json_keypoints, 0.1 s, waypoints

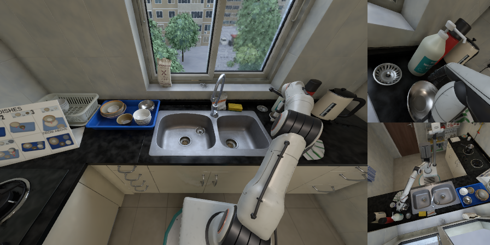R 767 -440 876, -1 0 -100, 54 -84 -1, 126, tips 21 -8 177, 34 147 178, 9 132 178, -14 57 94, -30 56 84. Base. Camera 23 165 1480, 70 9 -71, 13 -99 0
{"arm": {"points": [768.4, -440.3, 996.2, 727.6, -379.0, 876.6, 806.7, -501.6, 875.9], "thumb": [21.4, -7.5, 176.8], "index": [33.8, 146.9, 177.6], "middle": [9.2, 132.2, 178.1], "ring": [-13.9, 56.9, 93.5], "little": [-30.1, 55.5, 84.4]}, "base": [0.0, 0.0, 0.000]}

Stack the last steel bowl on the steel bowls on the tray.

{"arm": {"points": [767.5, -440.5, 996.4, 728.2, -379.4, 876.6, 806.5, -501.1, 876.3], "thumb": [21.4, -8.4, 176.8], "index": [33.8, 146.2, 178.2], "middle": [9.2, 127.9, 178.1], "ring": [-14.0, 57.6, 92.7], "little": [-30.5, 55.3, 84.8]}, "base": [0.0, 0.8, 0.000]}
